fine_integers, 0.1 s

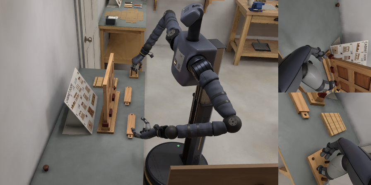R 236 -581 78, -5 -14 -99, 96 27 -9, 24, tips 15 27 124, 24 66 125, 6 67 125, -10 40 66, -21 39 59. L 433 269 212, 33 -94 4, -65 -20 74, 67, tips 15 -6 124, 24 -88 126, 6 -88 126, -10 -40 66, -22 -39 59. Base. Camera 759 1440 1268, -22 -80 -56, -97 23 5
23573,-58150,7828,18591,24641,-2261,2404,1521,2738,12399,2396,6610,12518,598,6673,12523,-992,4030,6637,-2122,3900,5942,43336,26949,21241,15626,-3221,8534,6679,1513,-602,12426,2406,-8772,12558,596,-8789,12567,-971,-4021,6561,-2161,-3904,5906,0,0,0

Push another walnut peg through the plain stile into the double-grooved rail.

23392,-60331,7554,20398,23748,-600,2413,1516,2723,12401,2318,6637,12541,599,6658,12517,-994,4035,6634,-2097,3893,5948,43395,26952,21190,15627,-3217,8533,6688,1511,-589,12427,2409,-8774,12556,597,-8773,12565,-975,-4050,6555,-2104,-3888,5821,2,-3,-2
